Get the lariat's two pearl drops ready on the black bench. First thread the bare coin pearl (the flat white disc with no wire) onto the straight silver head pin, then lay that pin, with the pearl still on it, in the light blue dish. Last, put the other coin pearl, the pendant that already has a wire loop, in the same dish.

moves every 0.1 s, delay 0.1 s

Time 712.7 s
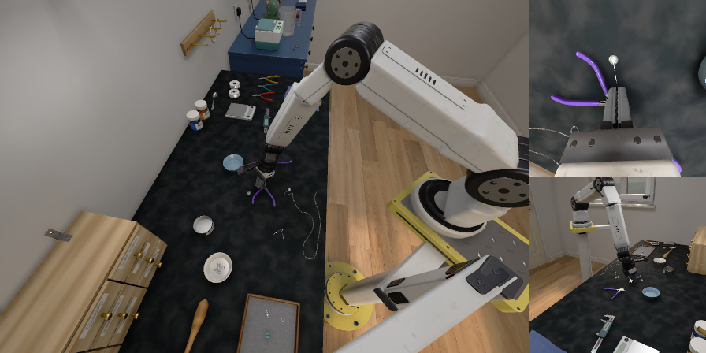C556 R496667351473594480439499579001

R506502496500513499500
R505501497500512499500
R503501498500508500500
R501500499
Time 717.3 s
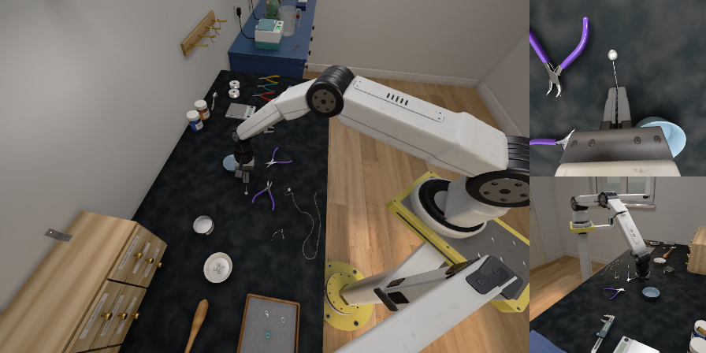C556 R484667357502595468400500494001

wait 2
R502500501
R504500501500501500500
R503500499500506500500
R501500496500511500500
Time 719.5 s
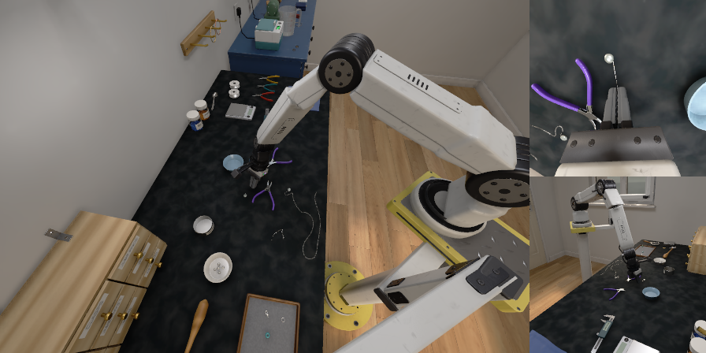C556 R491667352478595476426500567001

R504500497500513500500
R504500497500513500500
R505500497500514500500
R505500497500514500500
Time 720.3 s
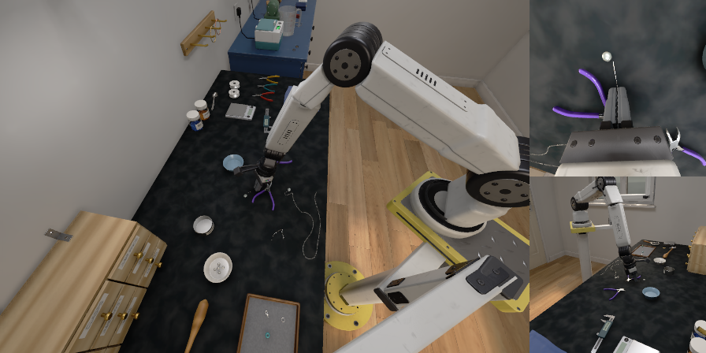C556 R495667349471595487458500591001

R505500497500514500500
R505500497500512500500
R503500498500508500500
hold
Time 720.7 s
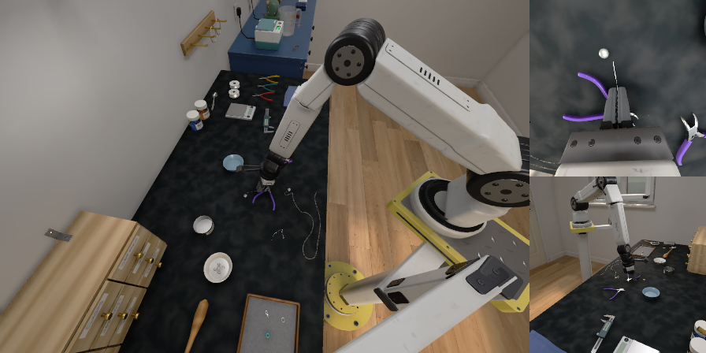C556 R497667348468595493477500597001

hold
hold
hold
R499497502500495500500
R498493504500489500500
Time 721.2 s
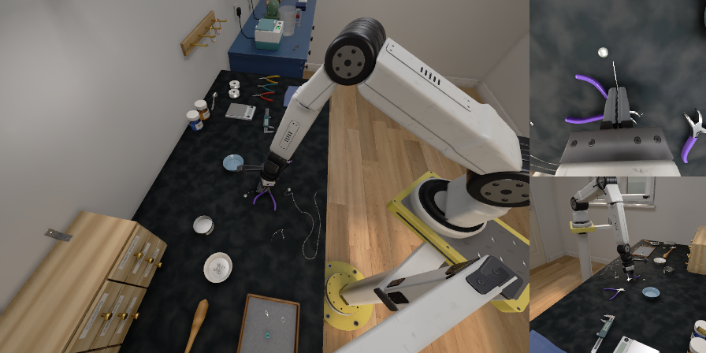C556 R497667347468595494480500598001

R496492506500483500500
R495494507500477500500
R493496509500471500500
R492497510499467500500
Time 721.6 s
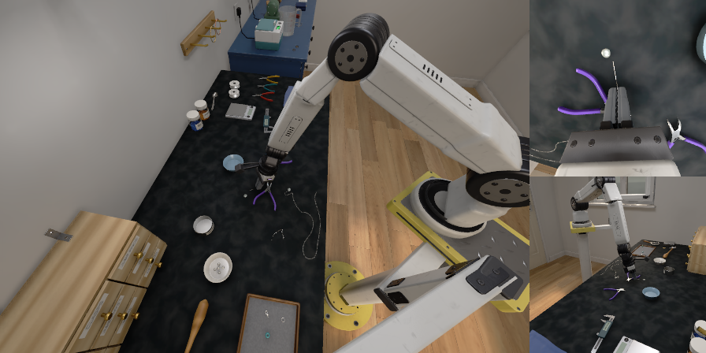C556 R496664350471595487457499590001

R490499509499465500500
R488501508500464500500
R486502507500464500500
R486503505500465500500
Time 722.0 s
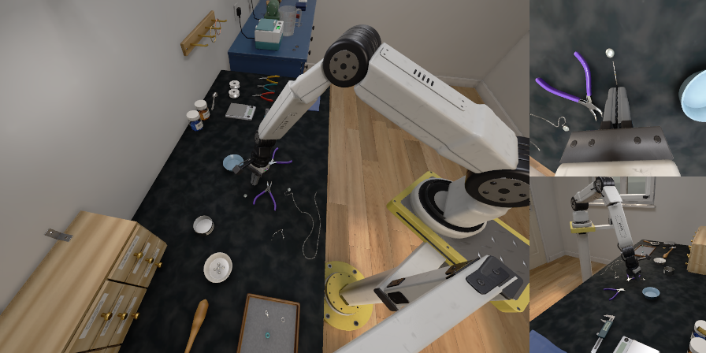C556 R491664353481594473419500558001

R487504503500468500500
R488505502500471500500
R489506501500475500500
R491506500500479500500
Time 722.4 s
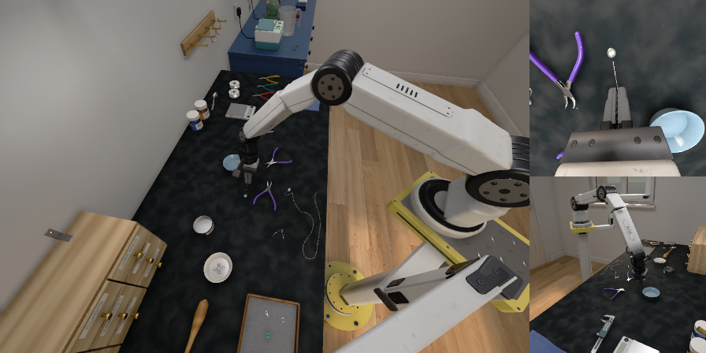C556 R486666355496594467401500514001

R494504500500487500500
hold
hold
R500500499
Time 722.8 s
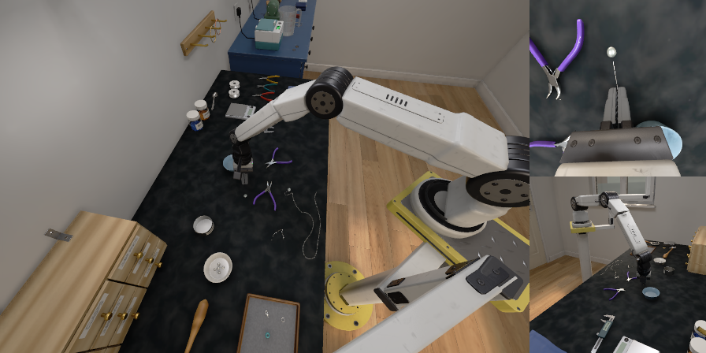C556 R483667355502594467400500494001

hold
R500500499
R500500498501499501500
hold
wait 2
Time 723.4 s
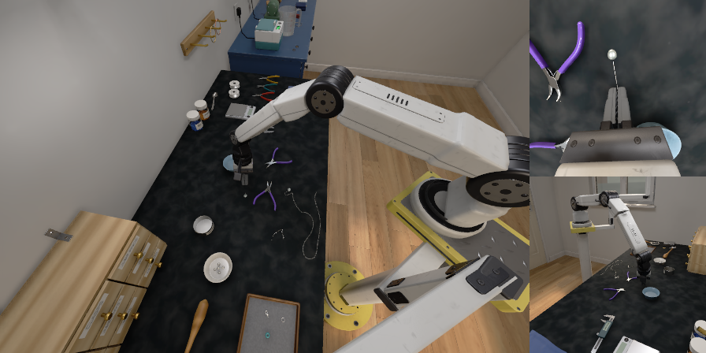C556 R483667354502595468400500493001

hold
hold
R500500499
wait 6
R500500499
R501500498
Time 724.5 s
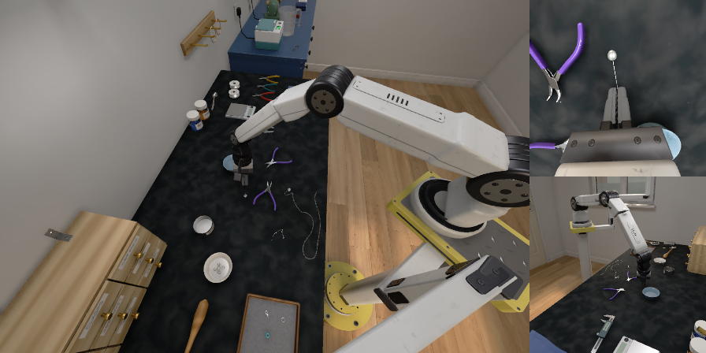C556 R483667354502595468400499493001

R501500497
R501500497
R501500497
hold
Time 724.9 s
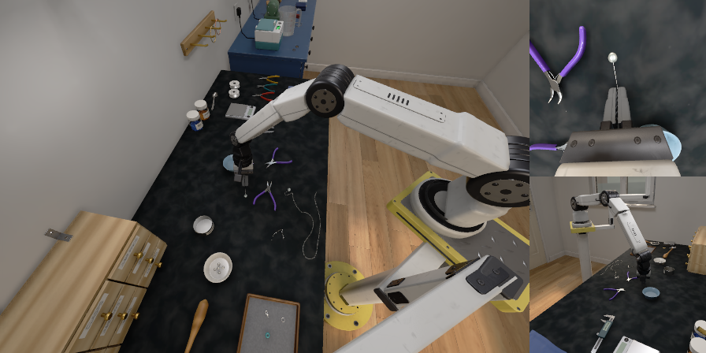C556 R483667353502595468400499493001

R500500499
hold
hold
hold
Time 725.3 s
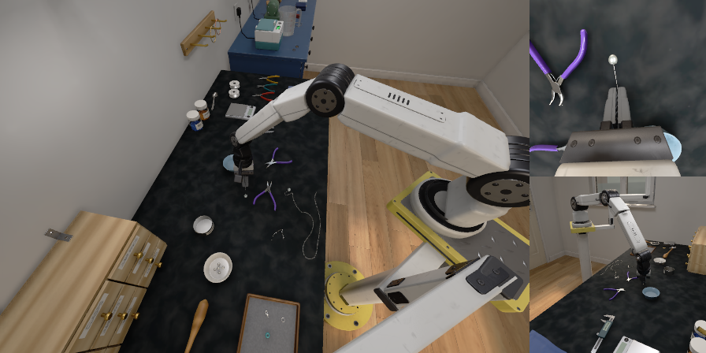C556 R484667352502595468400499493001

R500500499
R500500497
R500500496
R501500495
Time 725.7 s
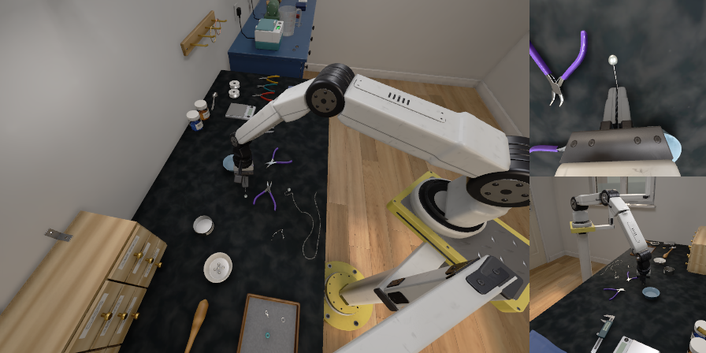C556 R484667352502595468400499493001

R501500495
R501500494
R501500493
R501500492
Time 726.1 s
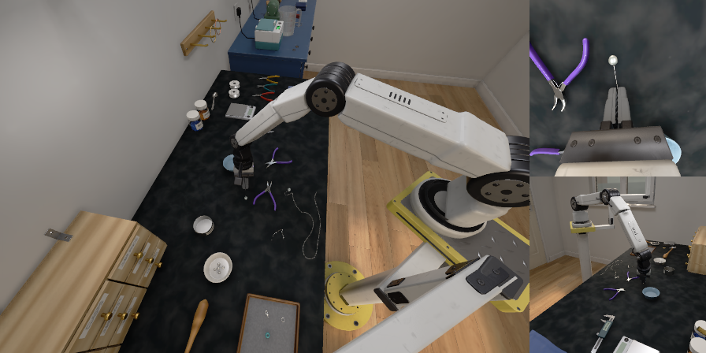C556 R484667350502595468400499493001

R500500492
R500500492
R501500491
R501500491
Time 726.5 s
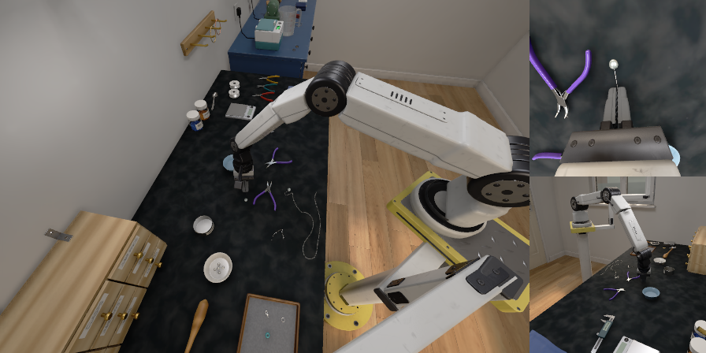C556 R484667346502595468400499493001

R501500494
hold
R500500499
hold
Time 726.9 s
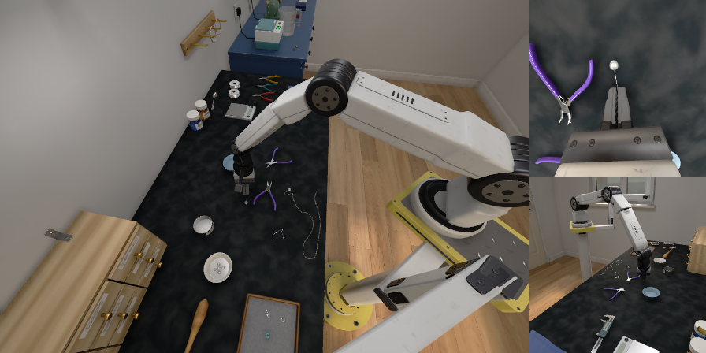C556 R485667344502595468400499493001

hold
R500500500497500500500
R500499500494500499500
R500496501489500499500
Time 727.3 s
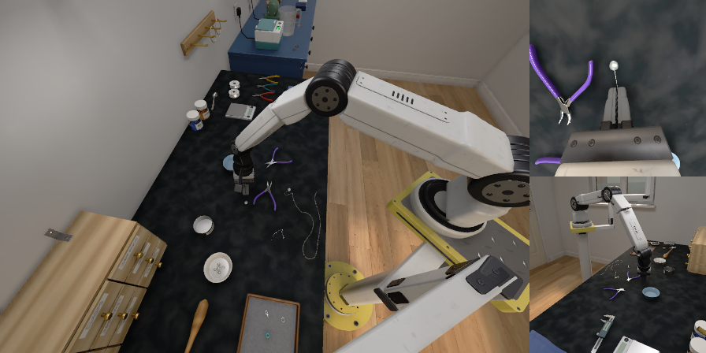C556 R484667344502594467400499493001

R500493501485500499500
R500490501483500498500
R500487500482500498500
R500485502482500499500
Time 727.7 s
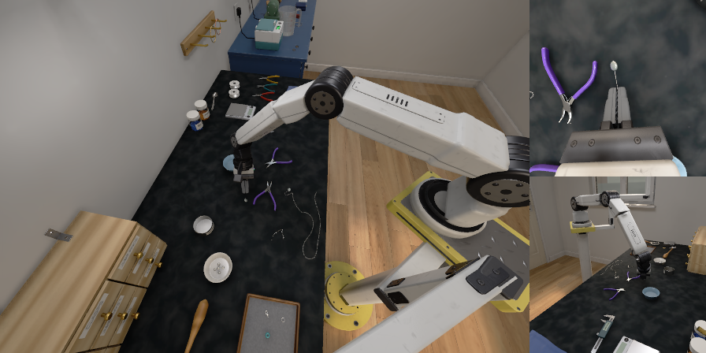C556 R484664344504586449400500493001

R500484503483500499500
R500485504484500498500
R500487504486500498500
R500493503492500499500
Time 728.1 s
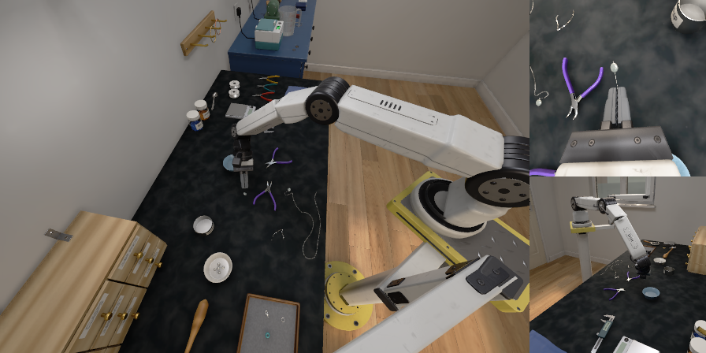C556 R484658345506570429400501493001

hold
hold
R500500500
hold
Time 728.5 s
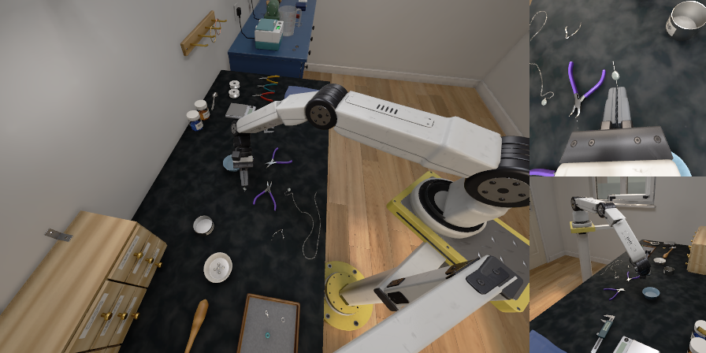C556 R484656346507565424400502492001

hold
hold
R495500513503507500500
R489501527508514500500
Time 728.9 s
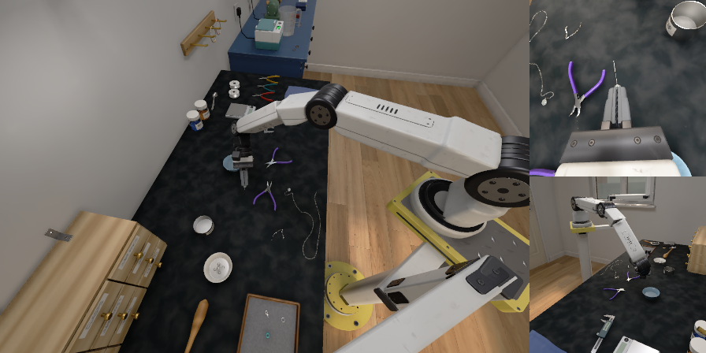C556 R484656346507565424400502492001

R485501539513522500500
R482501546517527498500
R482502550518530496500
R482502549516529495500
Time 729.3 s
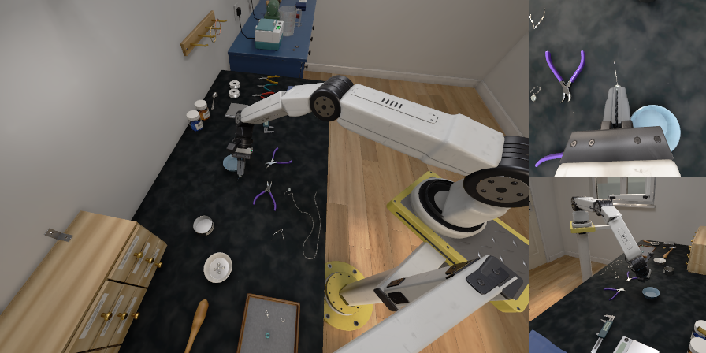C556 R478656361487577438402501522001

R486501540511521496500
R490501527506511498500
R495501513503505499500
R498501504
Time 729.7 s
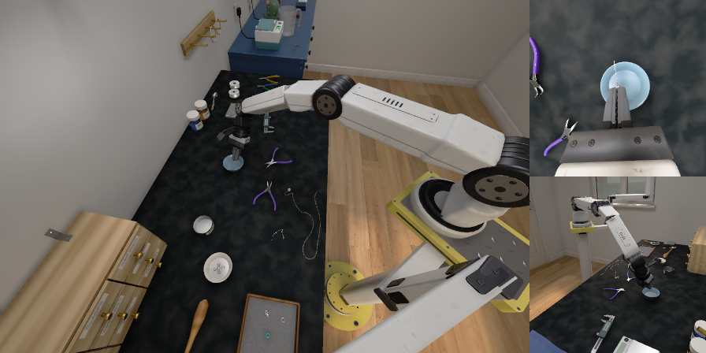C556 R472657377475587458414500551001

hold
hold
R500506502502499499500
R501513504505499497500
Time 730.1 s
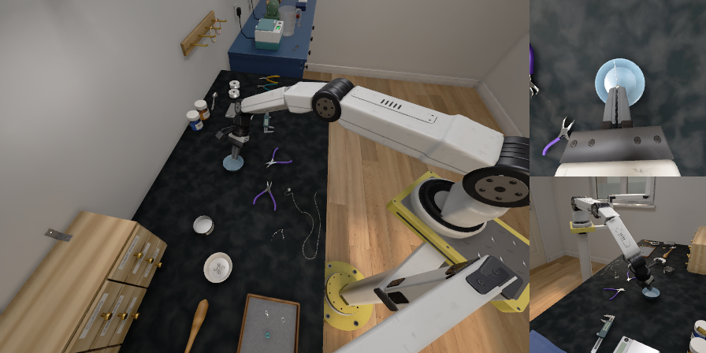C556 R472657379475588459415500552001

R501516504505500496500
R500515504505500497500
R501513502504500498500
R500510501503500498500
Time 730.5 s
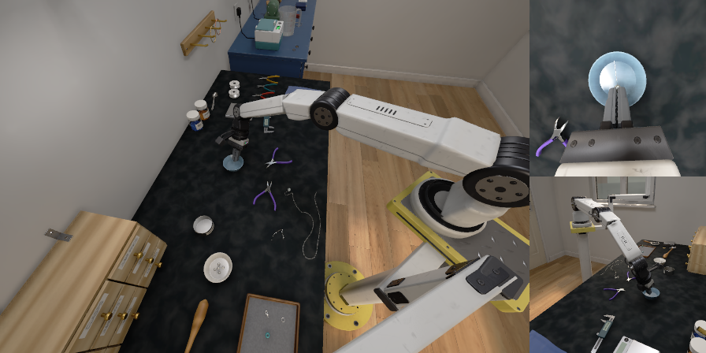C556 R472663380479591465414500552001

R500507500
R500504500
hold
hold
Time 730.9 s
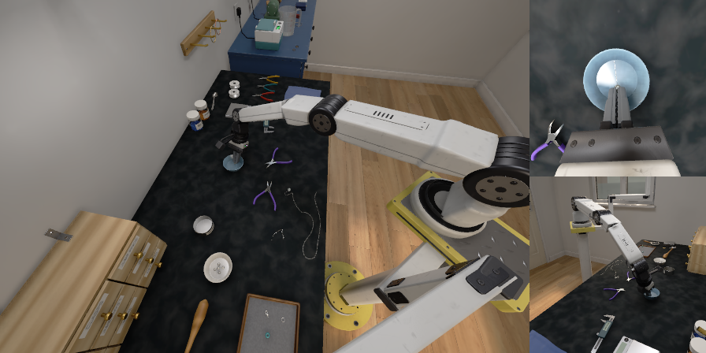C556 R472666380481593467414500552001

hold
R500500500500500500510
R500500500500500500506
hold
hold
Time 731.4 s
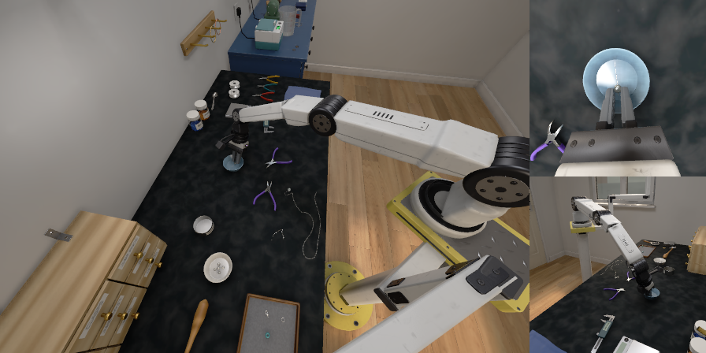C556 R472666380481593467414500552005

hold
hold
R501491501
R502480502
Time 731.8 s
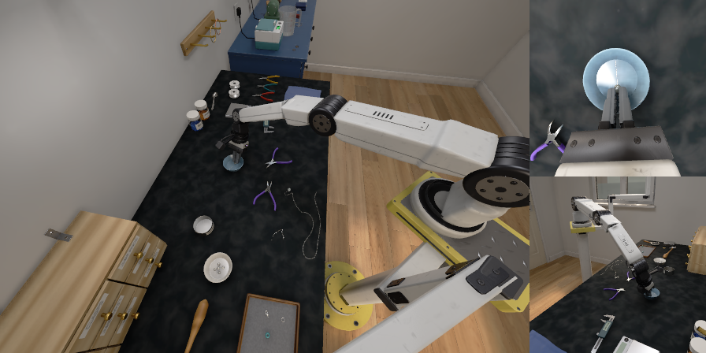C556 R472666380481593467414501552005

R505468502
R511463499500500500520
R518473494
R526489487499500500500
